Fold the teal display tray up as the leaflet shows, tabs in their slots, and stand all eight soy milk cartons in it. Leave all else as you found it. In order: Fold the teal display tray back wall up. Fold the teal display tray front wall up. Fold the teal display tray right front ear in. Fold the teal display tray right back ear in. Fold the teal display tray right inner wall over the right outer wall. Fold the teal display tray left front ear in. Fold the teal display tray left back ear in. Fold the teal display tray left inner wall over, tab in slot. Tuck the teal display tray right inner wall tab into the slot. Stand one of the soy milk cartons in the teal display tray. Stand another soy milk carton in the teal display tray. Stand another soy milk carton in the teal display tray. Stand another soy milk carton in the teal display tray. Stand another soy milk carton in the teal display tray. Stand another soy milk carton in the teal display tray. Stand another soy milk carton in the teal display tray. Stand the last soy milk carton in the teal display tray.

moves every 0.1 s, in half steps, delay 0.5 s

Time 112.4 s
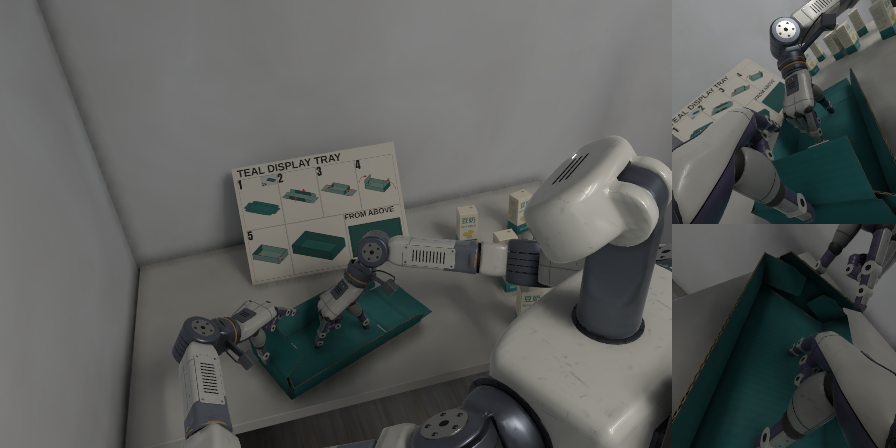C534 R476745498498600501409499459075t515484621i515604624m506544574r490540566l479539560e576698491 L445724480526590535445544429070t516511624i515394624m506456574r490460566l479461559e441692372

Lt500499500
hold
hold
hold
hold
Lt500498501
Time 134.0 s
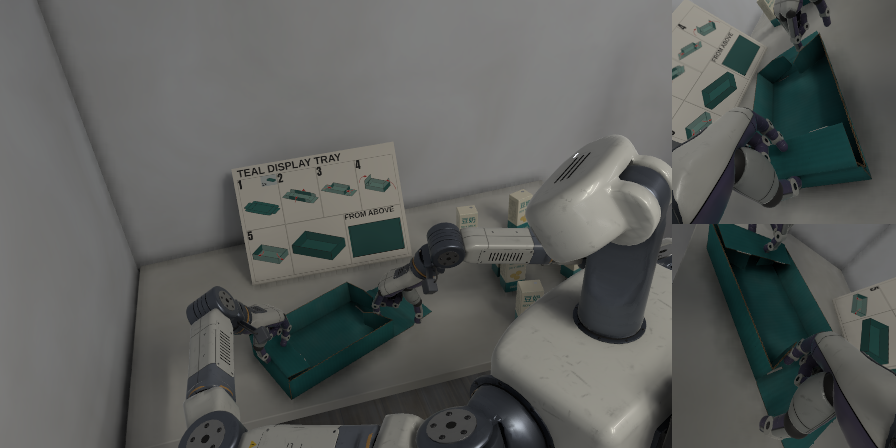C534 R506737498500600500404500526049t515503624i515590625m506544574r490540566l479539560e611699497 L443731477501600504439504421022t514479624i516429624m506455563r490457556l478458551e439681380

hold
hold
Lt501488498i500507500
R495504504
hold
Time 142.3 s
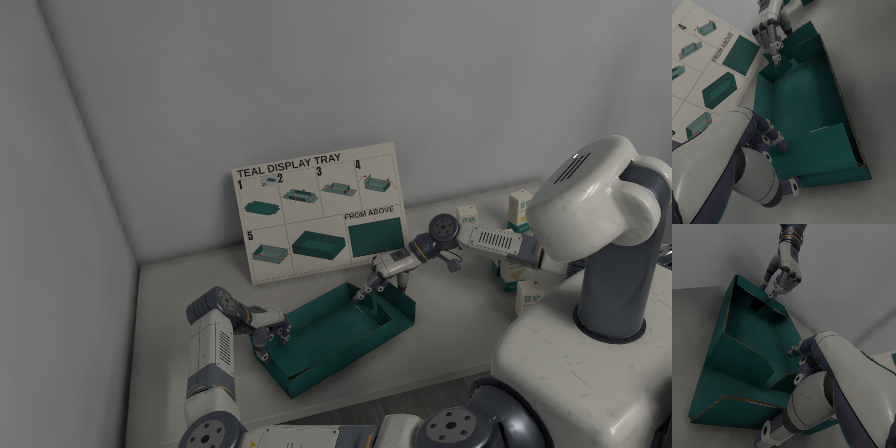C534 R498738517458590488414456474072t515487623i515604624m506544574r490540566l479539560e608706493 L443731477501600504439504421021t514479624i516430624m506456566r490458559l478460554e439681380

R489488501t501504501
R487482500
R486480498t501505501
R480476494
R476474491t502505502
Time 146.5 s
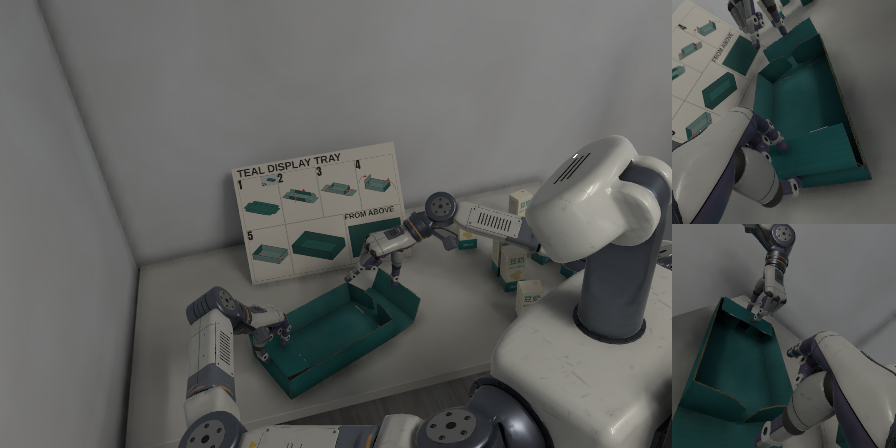C534 R500722519457590488414456474071t515488623i515604624m506544574r490540566l479539560e611700497 L443731477501600504439504421021t514479624i516430624m506456565r490458559l478460553e439681380

R467540486
R460526479
R457516478
R458510480
R468508488
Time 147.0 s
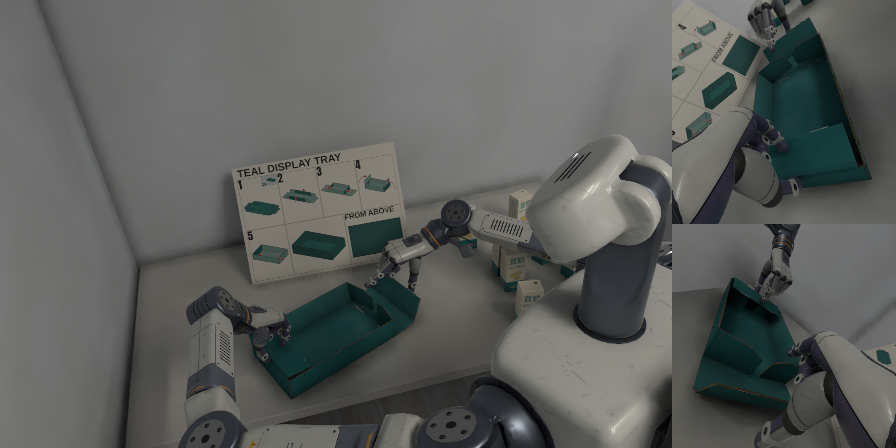C534 R505735522457590488414456474071t515488623i515604624m506544574r490540566l479539560e613704494 L443731477501600504439504421021t514479624i516430624m506456565r490458559l478460553e439681380

R480506494
R489506501
hold
R492502502t502503501
R492498502t502504501
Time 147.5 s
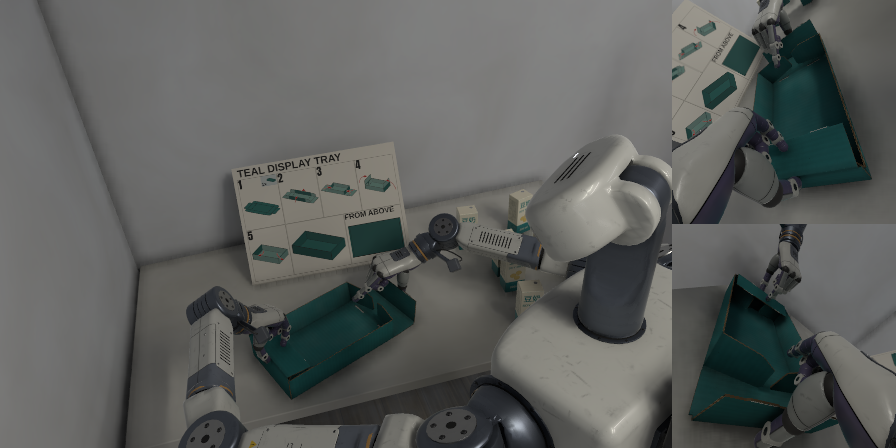C534 R497738517458590488414456474072t515487623i515604624m506544574r490540566l479539560e607706493 L443731477501600504439504421021t514479624i516430624m506456565r490458559l478460553e439681380

R490492502t502505502
R489488501t502506502
R486484498
R485480496t502507502
R480478494t503508502
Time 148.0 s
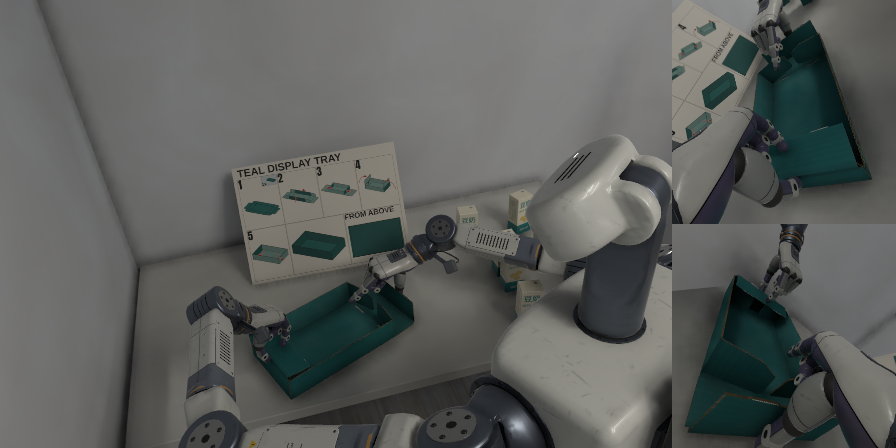C534 R497737516458590488414456474074t514485622i515604624m506544574r490540566l479539560e607706493 L443731477501600504439504421021t514479624i516430624m506456565r490458559l478460553e439681380

R476476491t503508503e493486510
R470476487t503509503
R467480484 Lt501493499i499501501m500500501l501500501
R466486483t503510503
R466490483 Li500501501
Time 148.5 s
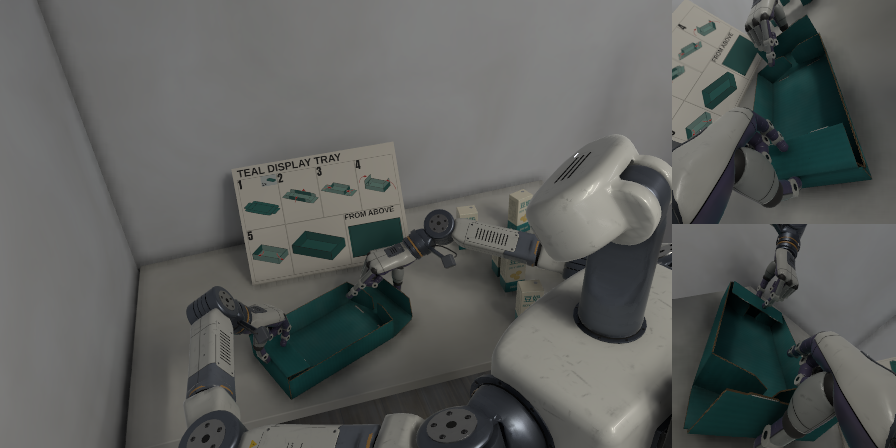C534 R495732515458590488414456474074t514485622i515604624m506544574r490540566l479539560e607704494 L443731477501600504439504421021t514479624i516430624m506456565r490458559l478460553e439681380

R468494488
R471498489
R480504496t502505501
Rt502504500
Rt502502500 Lt502492499i500502501
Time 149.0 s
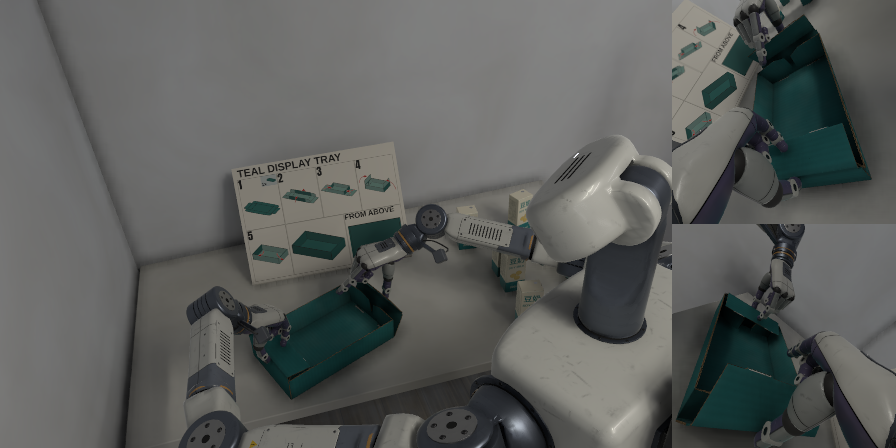C534 R490726511458590488414456474070t515489623i515604624m506544574r490540566l479539560e603702496 L443731477501600504439504421021t514479624i516430624m506456566r490458559l479460553e439681380

Rm500499500 Lm500500499
Ll500499499
hold
Rt501503500
hold
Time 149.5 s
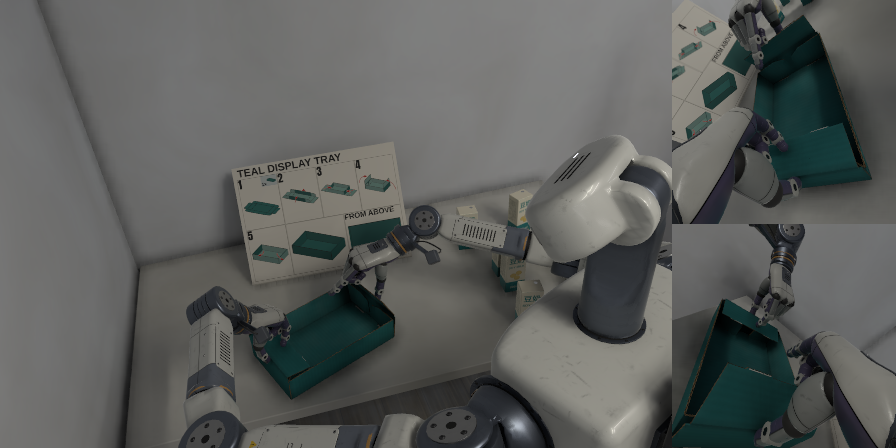C534 R486725509458590488414456474069t516490623i515604624m506544574r490540566l479539560e601702495 L443731477501600504439504421021t514479624i516430624m506456566r490458559l479460553e439681380

Rm501499500
hold
Rt501503501
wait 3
Rm499500499
Rt501503501
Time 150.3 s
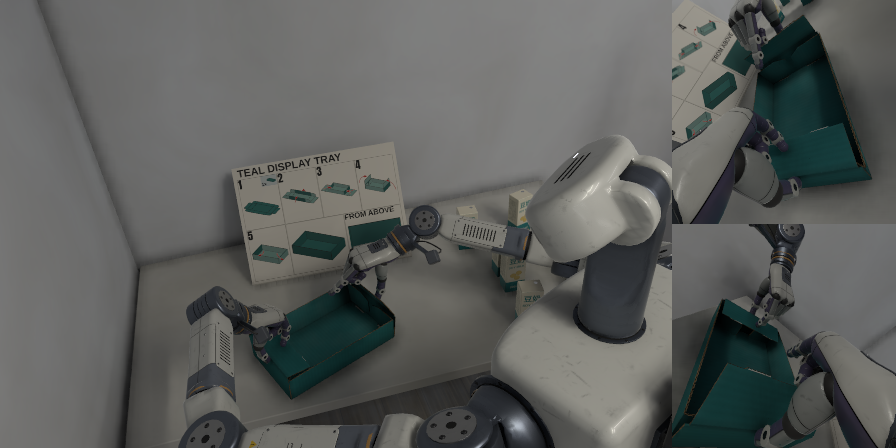C534 R487725509458590488414456474069t516490622i515604624m507543575r490540566l479539560e601702495 L443731477501600504439504421021t514479624i516430624m506456565r490458559l479459553e439681380

hold
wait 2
Rm500499500
Rt501503500
hold
hold
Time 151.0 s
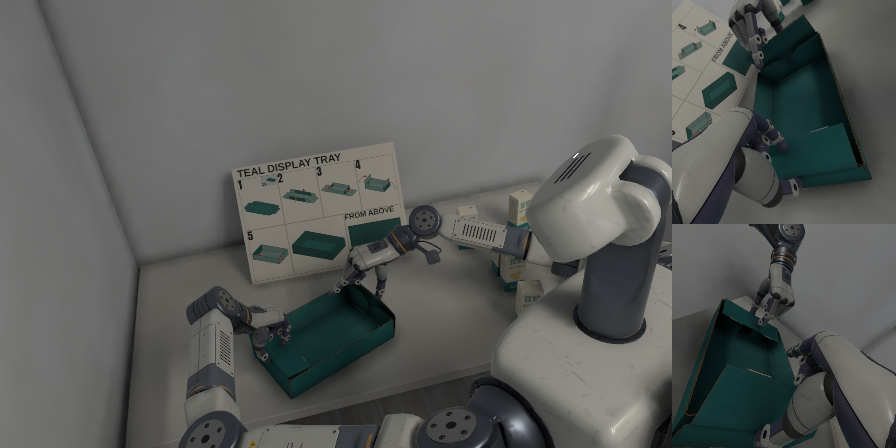C534 R487725509458590488414456474070t515489623i515604624m506544574r490540566l479539560e601702495 L443731477501600504439504421021t514479624i516430624m506456565r490458559l479459553e439681380

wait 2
Rm501500500
hold
Rt500505503i500498501
R498506505t500508503i500488501
R506504508498500501500t500507502m499500500
R514502511499500503500t500503501i500488500
R517500512497500503500i500489500
R519498513497500503500i500488500
R522496514497500503500t501500500i500489500
R526498519497500503500
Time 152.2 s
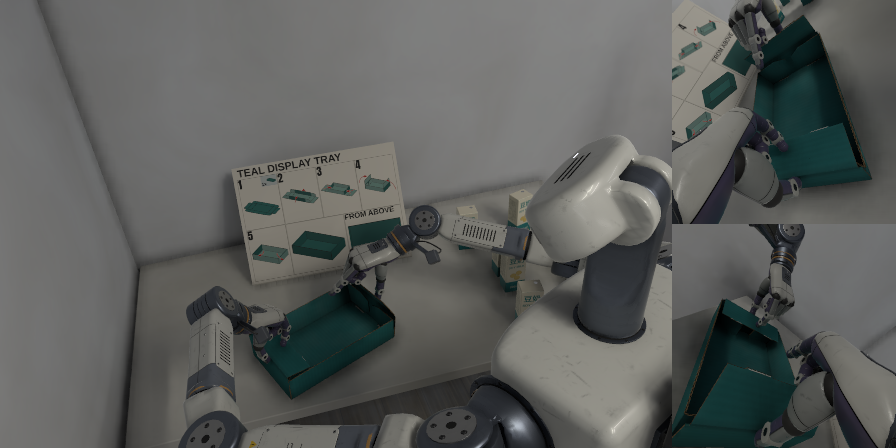C534 R487725509458590488414456474063t515492624i515595626m507544574r490540566l479539560e602702496 L443731477501600504439504421021t514479624i516430624m506456565r490458559l479459553e439681380

R528498518497500503500t500507501r500500499l500500499
R530498522497500503500t500513501i501493499m501500497r500500497l500500498
R531500521498500505500t500514501i501492499l501500497
R530500523t500502499i500497500m500500501r500500501l501500501e533496500
R530502523497500503500t500506499
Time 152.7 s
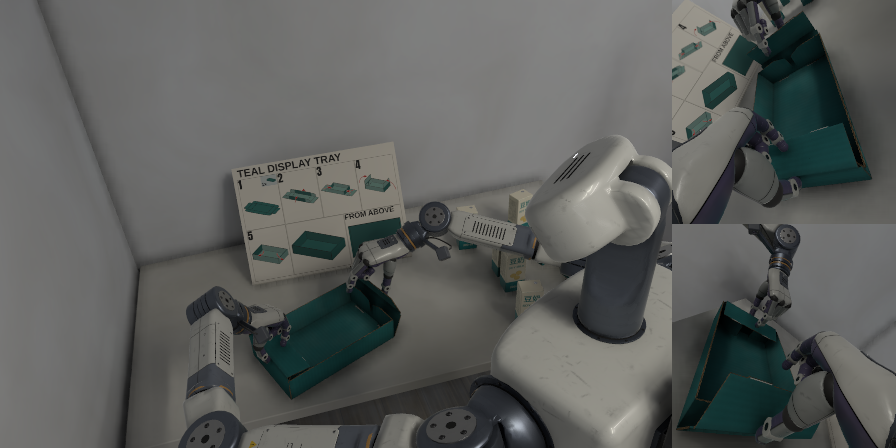C534 R493723511455588487415453474053t515493624i515578626m506544574r490540566l479539560e608702495 L443731477501600504439504421021t514479624i516430624m506456565r490458559l479459553e439681380

R530502526497500503500t500506499l500500502
R529506524497500503500t500509499i499501500
R525508526499500503500t500512500
R525510526499500503500t500504500i500496499
R520514524497500503500i500499500
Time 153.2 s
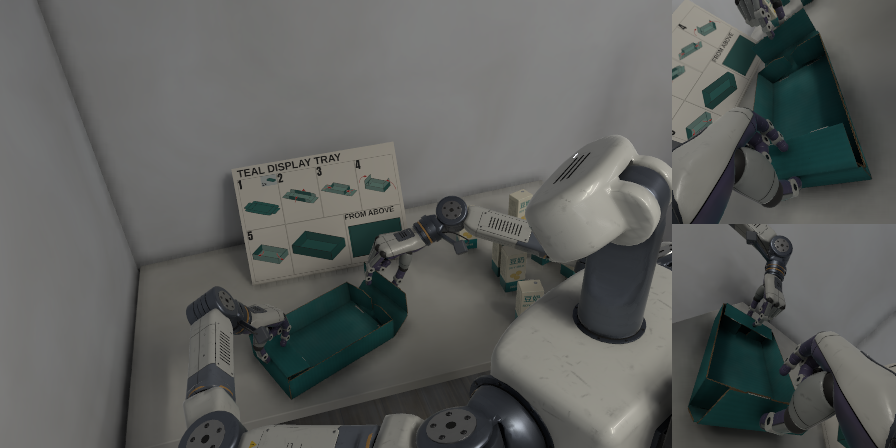C534 R502721515452586486417450475038t515505625i516571625m506544573r490540565l479539558e616702495 L443731477501600504439504421021t514479624i516430624m506456565r490458559l479459553e439681380

R517516523497500503500t500501500i500499500
R512522521499500503500t501509499i501494499m500500499r500500499l500500499
R506526517499500503500t500505500i500501500m500500501r500500501l501500500
R500528513t500506499i500496499m500500499r500500499l500500499
R493528510498500501500t499499500i499504501m500500501r500500501l500500501
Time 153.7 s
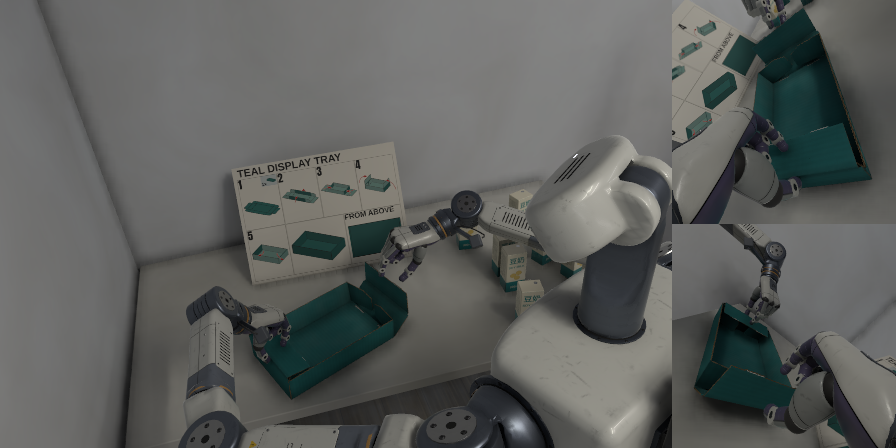C534 R509722520448584485419446476026t515517624i515571625m506544574r490540566l479539560e620703494 L443731477501600504439504421021t514479624i516430624m506456565r490458559l479459553e439681380

R489528505498500501500
R486526504499500503500
R477524497
R466522487
R455520479
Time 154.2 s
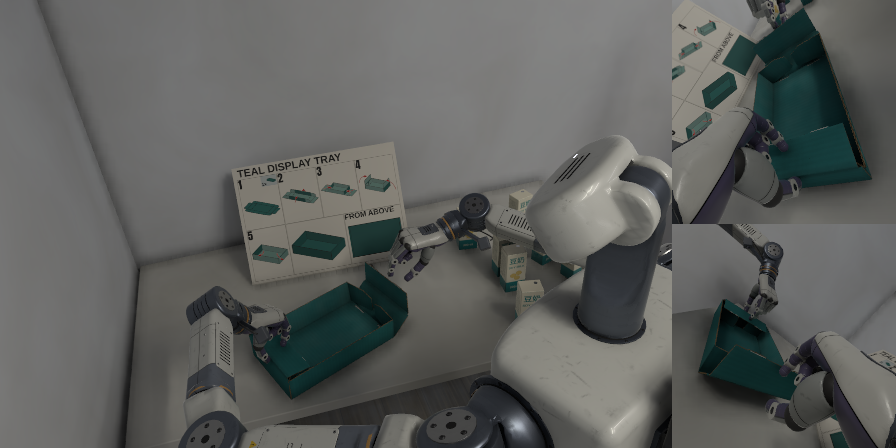C534 R513726523446583484421444476018t515523624i516569625m506544574r490540566l479539559e621706492 L443731477501600504439504421021t514479624i516430624m506456565r490458559l479459553e439681380

R454518477e479504498
R454512477
R456508476i500501500
R457504478
R460500479
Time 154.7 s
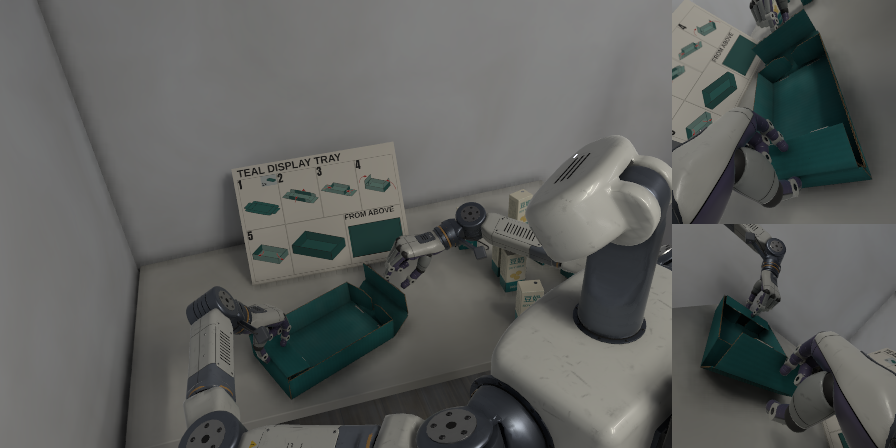C534 R508730521444582484422442476022t515521624i515572626m506544575r490540566l479539560e617709490 L443731477501600504439504421021t514479624i516430624m506456565r490458559l479459553e439681380

R464498484498500496500
R471502489501500493500
R475504494503500483500
R479508497507500473500
R479510498508500465500
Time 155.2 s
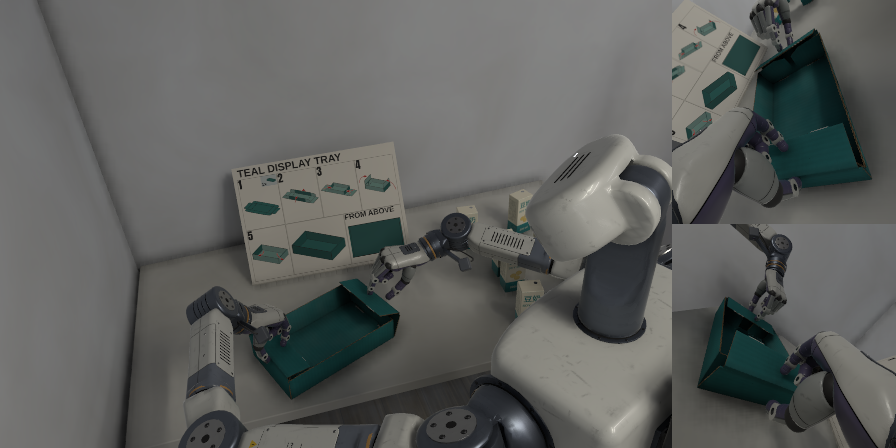C534 R499731515445582484422442476022t515521624i515573626m506544575r490540566l479539560e612709490 L443731477501600504439504421021t514479624i516430624m506456565r490458559l479459553e439681380

R482514499511500462500
R482516499512500459500i499499499
R483518501512500459500
R483520501511500462500e454456519
R485522500509500463500t500502500i500499500
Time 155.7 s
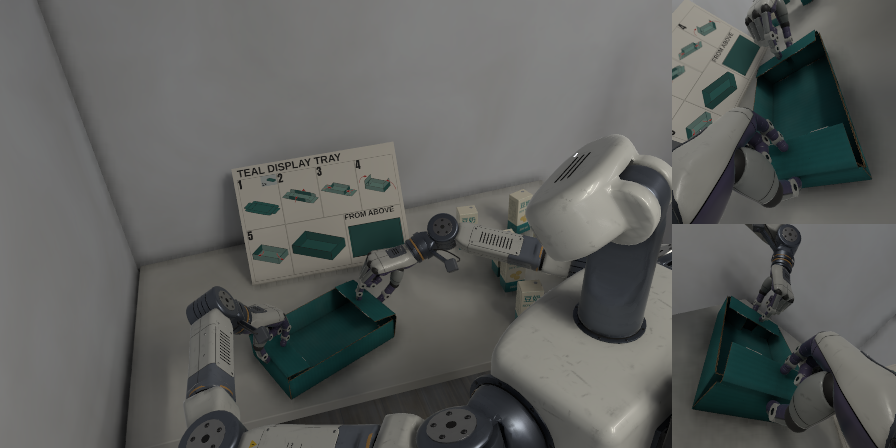C534 R494731511456589487415454475023t515521624i515573626m506544575r490540566l479539560e607704494 L443731477501600504439504421021t514479624i516430624m506456565r490458559l479459553e439681380

R487520501510500469500t501506500i501495500m500500498r500500498l500500498
R490520502507500477500t501507499i501494499m500500497r500500497
R494516505502500486500t501506499i501494499m500500497r500500497l501500497
R494510505t500506499i500494499m500500497r500500497
Rt500504500i500496500m500500497r500500497l501501497
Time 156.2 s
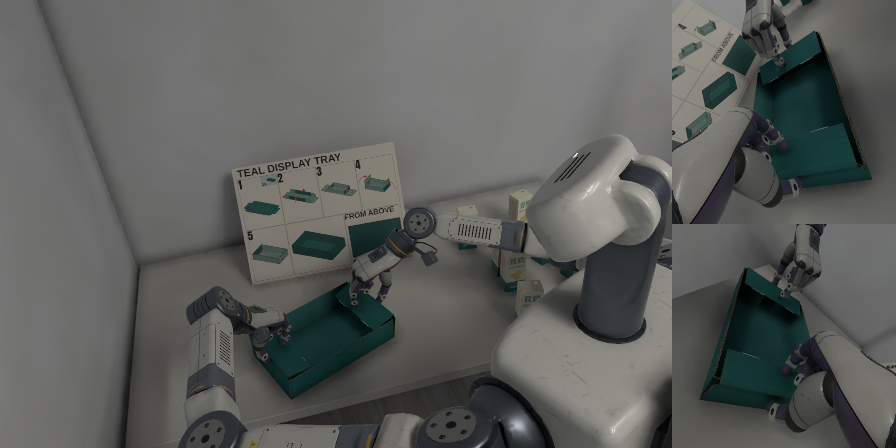C534 R492734511486599496405485472022t515521624i515572625m506544575r490540566l479539560e597693499 L443731477501600504439504421021t514479624i516430624m506456565r490458559l479459553e439681380

R494508505500500500500t500502500i500499500m500500497r500500497
Rt500501500m500500497r500501498
R496508506m500500499
R502510510t500501500m500500501r500500501l500500501
R508512514t500499500i500501500m500500502
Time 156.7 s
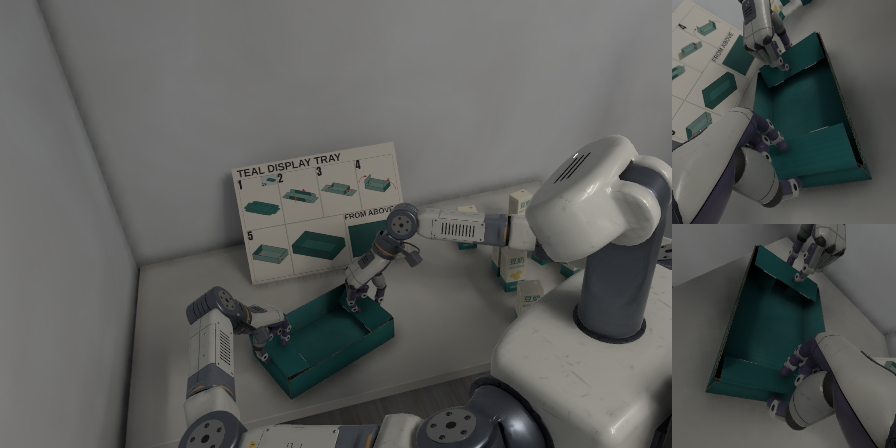C534 R492736511500600500404500471015t515526624i515567624m506544570r490540563l479539557e592691500 L443731477501600504439504421021t514479624i516430624m506456565r490458559l479459553e439681380

R514512516t500496500i500503500
R512510517i500502500
R507510515t500497500
R501508511
hold
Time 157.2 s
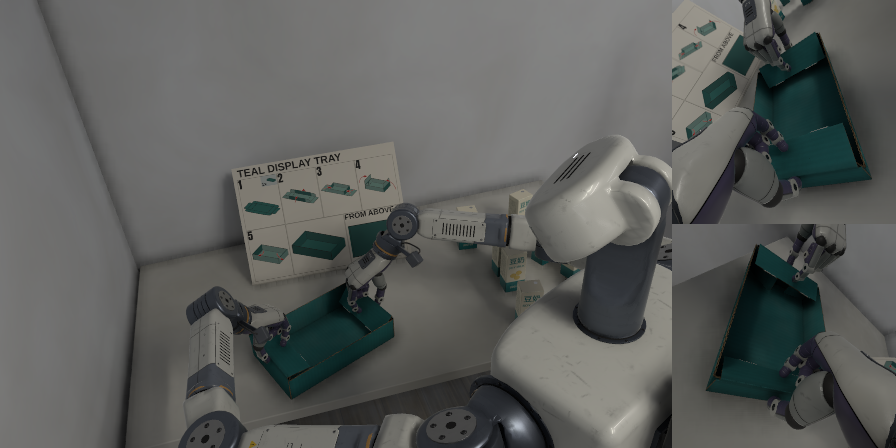C534 R493737511499600500404499471016t515526624i515569625m506544569r491540561l479540555e593691500 L442731477501600504439504421021t514479624i516430624m506456565r490458559l479459553e439681380

Ri499495499
Rt500502500i499500500m500500505r500500505l500499504
Rt500505500i499501500
Rt500504500i500501500
Rt500503500
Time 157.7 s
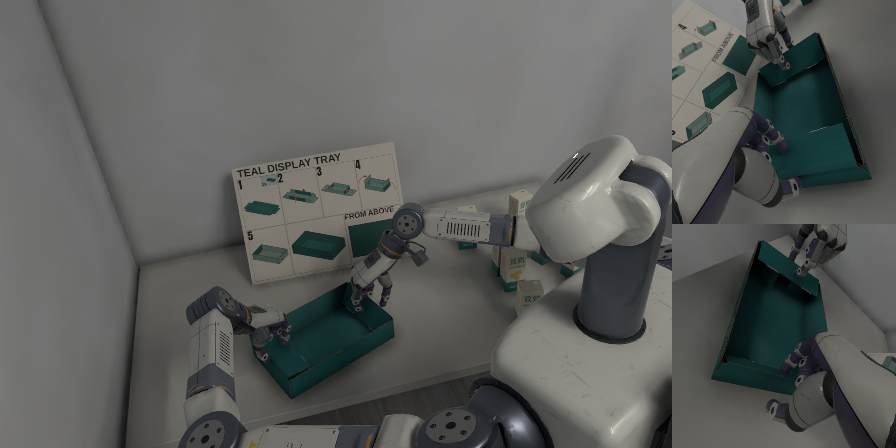C534 R495737512499600500404499471023t515522624i516575625m506544569r491540562l479540556e595692500 L442731477501600504439504421021t514479624i516430624m506456565r490458559l479459553e439681380

Rt500503500i500500501
Ri500501500
Rt500503500
Ri500499500
Rt500502500i500499500
Rt500502500i500500501
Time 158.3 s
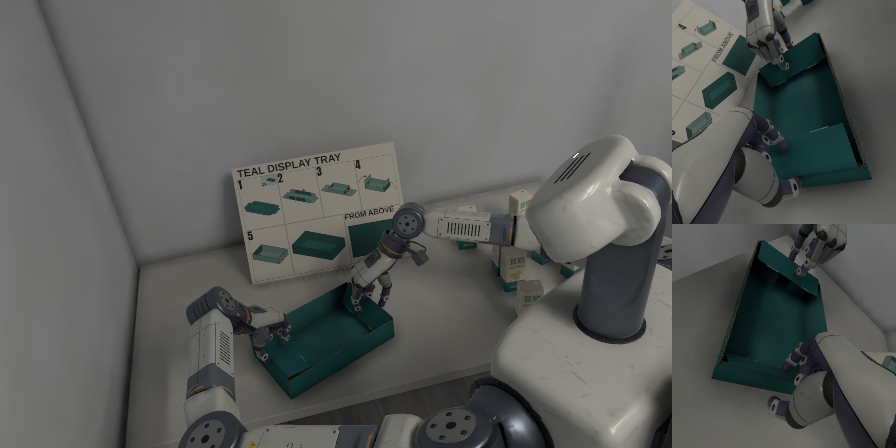C534 R495737513499600500404499471019t515526624i515577625m506544574r491540566l479539560e595692500 L442731477501600504439504421021t514479624i516430624m506456565r490458559l479459553e439681380

Rt500501500i500496500r500500499
Rt500504499i500492499m500500498r500500498l500500498
Rm500500497r500500497
Rt500504499i500492499m500500497l500500498
Ri501493499m500500498r499501498l500501498
hold
